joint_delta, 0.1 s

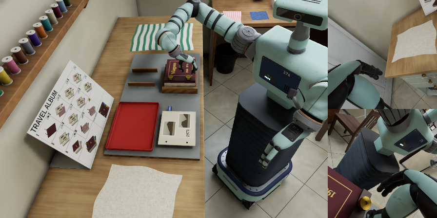R joints 99 99 -85 110 -74 112 45, 352 -320 1054, -1 -1 -100, -63 78 0, 37, tips 13 14 105, 20 64 105, 5 64 105. L joints 104 84 -57 108 123 -108 85, 497 259 1205, 0 0 -100, -100 0 0, 81, tips 13 10 103, 18 -89 104, 3 -90 105. Torso joints 224. Base. Camera 903 391 1798, -32 -58 -75, -82 56 -8

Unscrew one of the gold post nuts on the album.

R466583517555594303762501t500500500i500500500m500500500
